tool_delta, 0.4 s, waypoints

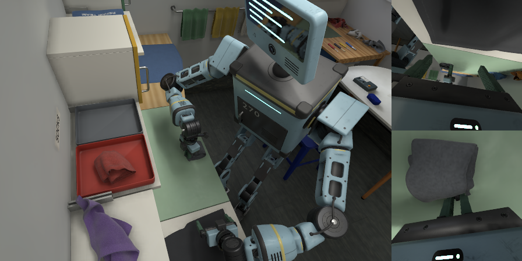R 56 996 702, -1 100 0, 56 0 -83, 15. L 159 933 344, -20 67 72, -96 0 -26, 110. Base. Camera 1012, 7 75 66, 100 -10 0

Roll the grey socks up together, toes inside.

R500500502500500500490 L500500500 B500500500
